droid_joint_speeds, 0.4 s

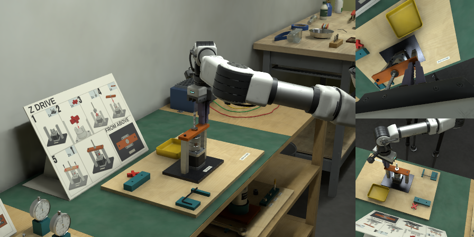R joints -39 103 91 96 77 87 -44, 764 -91 164, 0 -1 -100, -21 -98 1, 6. Torso joints 637. Base. Camera 24 1317 761, 48 -81 -35, -86 -51 0

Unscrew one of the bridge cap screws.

[0.00, 0.16, 0.14, 0.01, -0.14, -0.16, -2.20, 1.00, 0.000, 0.000, 0.000, 0.000]
